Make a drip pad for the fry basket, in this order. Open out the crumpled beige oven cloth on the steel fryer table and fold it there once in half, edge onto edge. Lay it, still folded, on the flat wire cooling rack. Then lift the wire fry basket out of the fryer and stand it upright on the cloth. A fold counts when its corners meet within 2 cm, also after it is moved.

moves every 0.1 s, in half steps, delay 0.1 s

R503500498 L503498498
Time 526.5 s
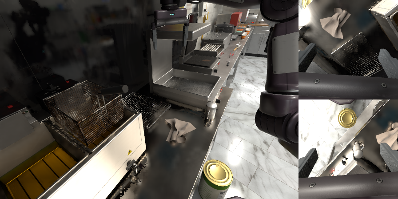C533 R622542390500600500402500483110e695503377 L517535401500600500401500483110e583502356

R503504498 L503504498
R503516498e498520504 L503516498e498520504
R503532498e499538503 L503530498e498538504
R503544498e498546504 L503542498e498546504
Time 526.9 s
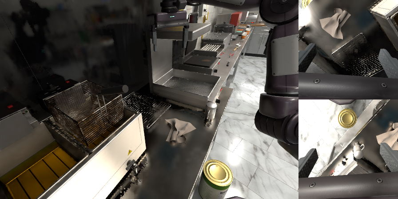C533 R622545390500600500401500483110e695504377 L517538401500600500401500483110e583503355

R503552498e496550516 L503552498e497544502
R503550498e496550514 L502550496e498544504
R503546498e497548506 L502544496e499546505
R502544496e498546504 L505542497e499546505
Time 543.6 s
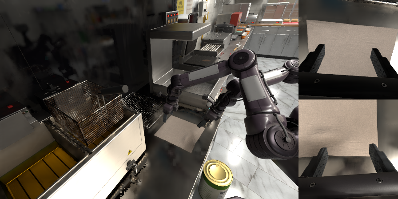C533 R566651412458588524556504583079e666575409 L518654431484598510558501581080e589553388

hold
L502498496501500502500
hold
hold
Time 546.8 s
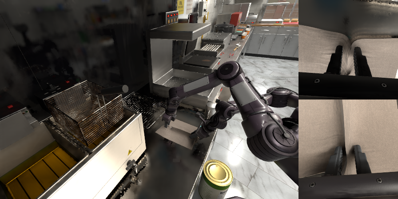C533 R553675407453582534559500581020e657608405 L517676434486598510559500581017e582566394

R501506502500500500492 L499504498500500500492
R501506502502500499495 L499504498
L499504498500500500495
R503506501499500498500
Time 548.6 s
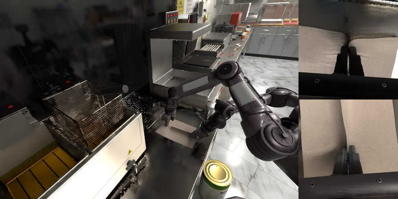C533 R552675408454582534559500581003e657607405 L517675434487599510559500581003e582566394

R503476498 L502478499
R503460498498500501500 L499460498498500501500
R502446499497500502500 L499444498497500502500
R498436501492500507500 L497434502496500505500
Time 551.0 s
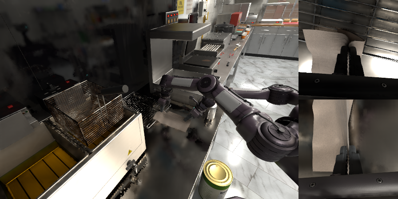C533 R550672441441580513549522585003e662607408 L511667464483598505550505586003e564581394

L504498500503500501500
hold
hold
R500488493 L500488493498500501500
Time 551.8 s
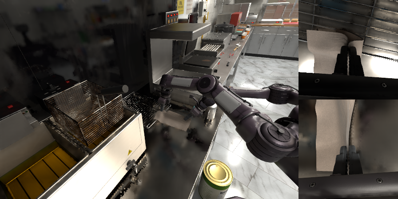C533 R550668441441580512549523584003e662605408 L510664463482598503550506586003e563579394

R486432464490500506500 L486436464484500509500
R481436460488500507500 L479440456481500511500
R476440451485500506500 L475446450479500512500
R473452446483500507500 L471456443477500513500
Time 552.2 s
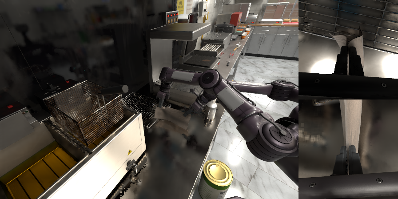C533 R546654434437578507548531582003e662601409 L507651457475597492550519585003e564573393

R471464443484500509500 L470468436476500514500
R472480440484500509500 L470482436477500516500
R473492442486498508500 L472494440480500514500
R478498455490500506500 L478500450484500509500
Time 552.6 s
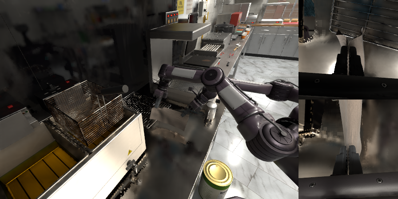C533 R539646422433574498546544577003e659601407 L500644445466591477547538580003e567571393

R486498469493500504500 L485500467488500507500
R495498484 L493498481
hold
hold
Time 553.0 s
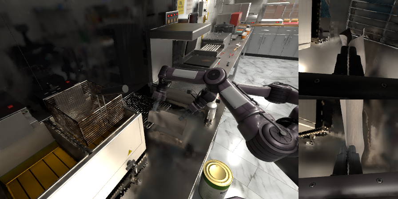C533 R535646415430572493544550575003e657603406 L496645438462587469545547576003e569572394

hold
hold
hold
hold
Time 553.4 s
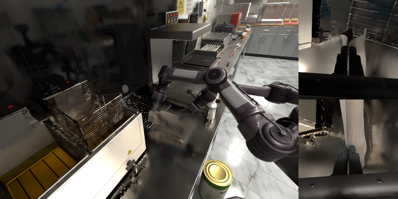C533 R535646415430571493544550575003e657603406 L496644438462587469544547576003e569572394

hold
hold
hold
hold
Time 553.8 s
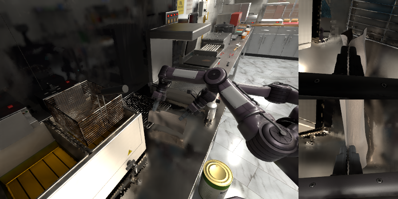C533 R535646415430572493544549575003e657603406 L496644438462587469544547576003e569572394

hold
hold
hold
hold
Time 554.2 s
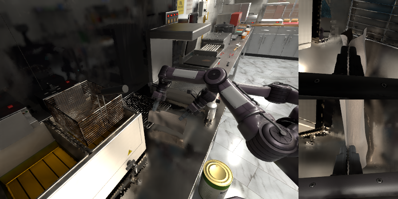C533 R535646415430572493544549575003e657603406 L496644438462587469544547577003e569572394

hold
hold
hold
hold
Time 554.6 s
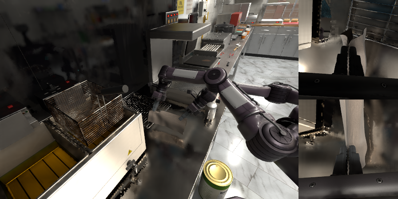C533 R535646415430572493544549575003e657603406 L496644438462587469544547577003e569572394

hold
hold
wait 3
R507502500498500501500 L505502501497500502500
R510508506497500502500 L508506507491500505500
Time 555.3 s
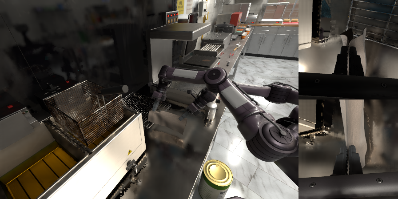C533 R535646415430572493544549575003e657603406 L496644438462587469544547577003e569572394

R514518517495500503500 L512512514486500508500
R518526524 L516518521485500511500
R520528527 L519520526489500509500
R521526529502500499500 L523520528
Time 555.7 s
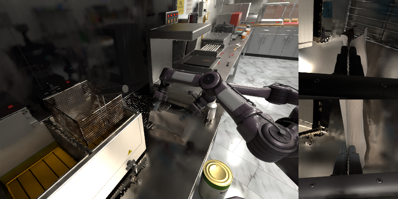C533 R537650419429570492543552574003e659605407 L498647442458582461542555572003e565577394

R524526530507500496500 L523520528505500497500
R524528530510500494500 L523522528514502492500
R525528532514500492500 L521522529518500492500
R526528533514500492500 L523524533520500491500
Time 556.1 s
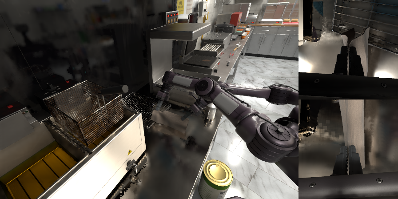C533 R541657426431572495544548576003e661606408 L502653449459583463543553573003e562583394

R524530534514500492500 L526528533523502487500
R524534534516500491500 L526530533524502486500e484520496
R524534530517500490500 L522532531527500487500e487516498
R523532528516500491500 L520532527530500485500
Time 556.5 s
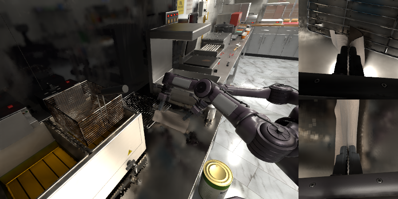C533 R546664434436577503547536580003e662606408 L507659457467592477547537580003e560585394

R519530526514500492500 L521528525530500485500
R519528521514500492500 L520526523526500485500
R515520514510500494500 L516520516519502489500
R509512508507500496500 L508512507515502494500
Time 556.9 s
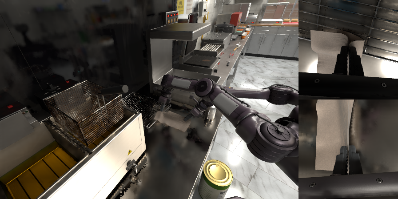C533 R550671441441580512549524584003e662607408 L511666464478598497549514586003e561584394

R505504501 L507504500508500498500
R505500497
hold
hold
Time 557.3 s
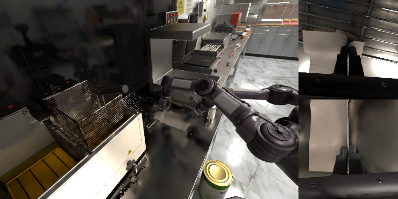C533 R551673442442580514549520585003e662607408 L512668466481598503550507586003e562583394

hold
L502502496
L502504496500500500511
L502506496
L503508494
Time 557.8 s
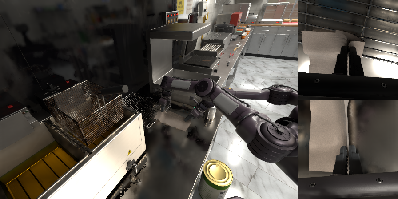C533 R551673442442580514549521585003e662607408 L512669466482598503550507586003e562584394

hold
L504500495
hold
hold
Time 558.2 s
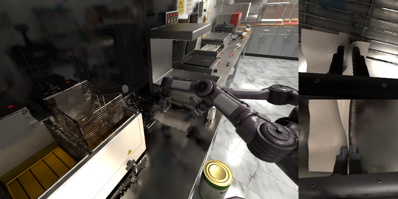C533 R551673442442580514549521585003e662607408 L512670466482598503550507586014e562584394

L504498495
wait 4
L506498494
L505498493
hold
hold
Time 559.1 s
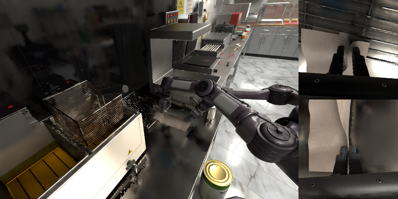C533 R551673442442580514549521585003e662607408 L512670465482598503550507586014e562584394

hold
L504490495
L505478493
R504494495 L503460489
R506490490 L502446483500500500493
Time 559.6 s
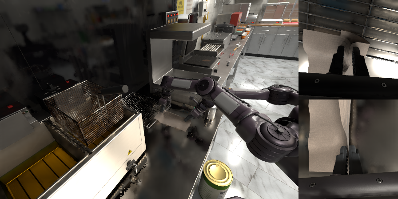C533 R551673442442580514549521585003e662607408 L512667465482598503550507586014e563583394

R507484480502502499500 L497442467501498497493
R511482471502504499500 L494446450502496496486
R513484462503510498500 L492458438505492493500
R516486456505514497500 L492472433506488487500
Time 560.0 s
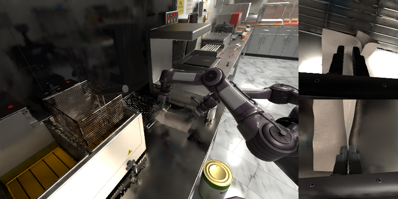C533 R552670438443581516552519583003e664606409 L510656458484599504548504588009e568572394

R516488452507514496500 L491482436506486487500
R517492453505512497500 L494488441505486488500
R519498452503508498500 L501490453505490493500
R521502453 L506494466502496496500
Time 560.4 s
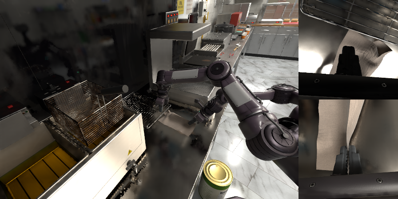C533 R555668428447581525560515579003e667607410 L508652444493599507539496592000e570563391

R522502455502502499500e509518499 L511496475
R522504457 L510496481
R515502466 L507498484
R510502478499500498500 L506498490
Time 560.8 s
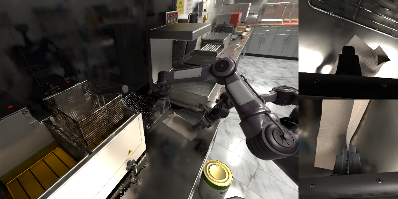C533 R559669418448581527561514578003e670610411 L509652440493599508538495592000e574560391

R505500488 L503498494
L502498496
hold
hold
hold
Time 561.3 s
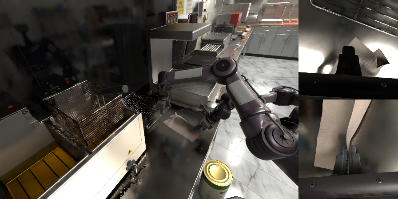C533 R560669416448581526561514578003e670611411 L510652439493599508538495592000e575560391

hold
L502498499
L501498502
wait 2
R503498498
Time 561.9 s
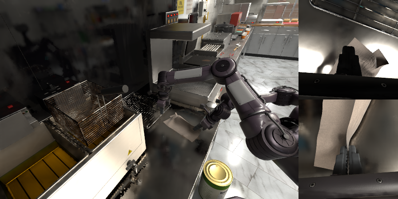C533 R560669416448581526561514578003e670611411 L509652439493599508538495592000e574560391

hold
L506504499500502500500
L510518501500508500500
L518540508498516501500
L529560514499526503500
L531572514499530503500
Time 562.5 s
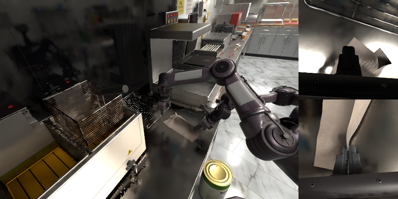C533 R560669416448581526561513578003e670611411 L511656440494600508544496590000e575563392

L529570511499526503500
L523558508499518503500
L514542504500510500500
L506528499500504500500
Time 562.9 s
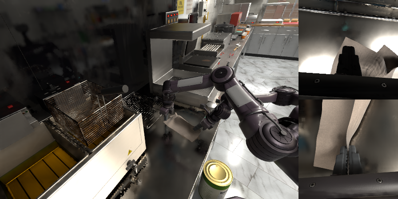C533 R560669417448581526561514578003e670611411 L517672443493599508560498580000e578573396

L500518493
R503500498500496500500 L495510484498494501500
R503502498502492499500 L489504469498486501500
R502502499503490498500 L486504455496480500500
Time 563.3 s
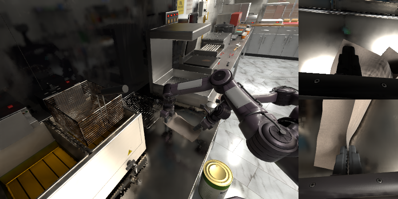C533 R560669416448581526560513579003e670611411 L517676443493599508560498580000e578575396

R502502499503488498500 L482504446496476500500
R501504497503486498500 L480504442496476500500
R502504499505486497500 L486504439493476500500
R502504499505488497500 L489504437493474500500
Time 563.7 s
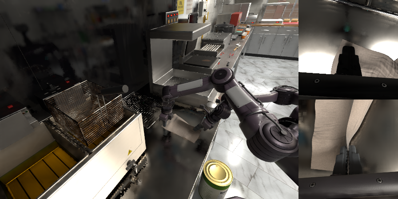C533 R560671416447582523552510585003e671610411 L512676431492600503545501589000e578573396

R503504498505488497500 L493504435494474501500
R503504498506488499500 L494504434494474501500
R502504499506488499500 L500504436493474500500
R502504499505488497500 L504504435495476499500
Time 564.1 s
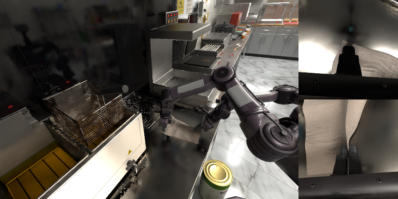C533 R560672416447582522545506589003e671609412 L510676420492600498530504595000e579571396

R501504497505488497500 L507504436495476499500
R501504497505488497500 L507500445496478500500
R502502499503490498500 L507496457496482500500
L506480474496488500500
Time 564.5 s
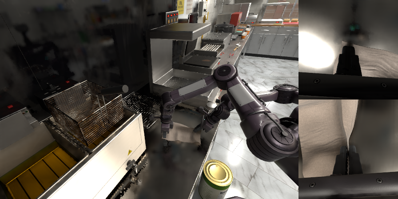C533 R560673416447582520537501593003e671608412 L511676408493600494513507599000e580569395

R503498498503498501500 L505454493
L507432512500498500518
R503498498500500500500 L511418531500502500500
L515422549502508499540
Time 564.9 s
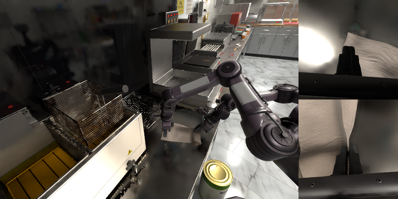C533 R560673416446582520534500594003e672608412 L512668406494599492507508599000e582564393

L519440565505516497540e501470486
L523458572508524498540
L526470573508528498540
L524480562508526498534
